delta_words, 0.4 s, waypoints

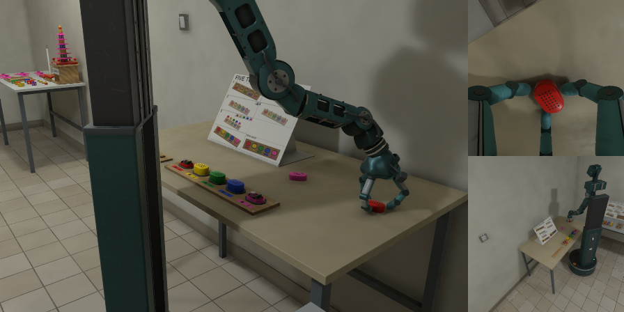R 386 489 1014, 0 100 0, -96 0 27, 55, tips 0 -36 142, 31 18 142, -31 18 142. Base. Camera 495, 0 32 95, 100 0 0

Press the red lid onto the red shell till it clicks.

R right 0 tipaway 0 close 9t500505495i496498495m504498495 B500500500
